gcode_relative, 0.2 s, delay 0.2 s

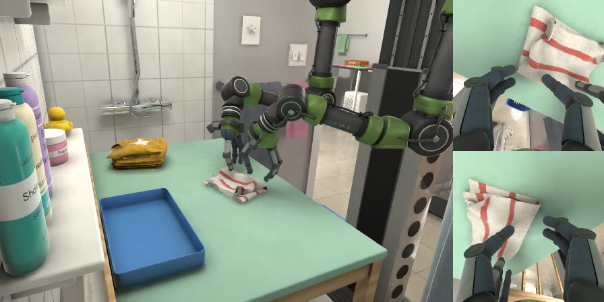R 450 -160 850, -9 11 -99, -72 -70 -1, 46, tips 0 -32 146, 12 31 147, -12 31 147. L 429 -35 863, -2 -7 -100, 56 -82 5, 42, tips 0 31 145, 12 -29 147, -12 -29 146. Base. Camera 890 697 1238, -41 -85 -34, -91 42 3

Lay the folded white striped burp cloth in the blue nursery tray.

T1 G91 G1 X0.0 Y0.0 Z0.0 A0.0 B0.0 C0.0 S46.2
T2 G91 G1 X-0.4 Y-0.6 Z0.3 A0.0 B0.0 C0.0 S42.4
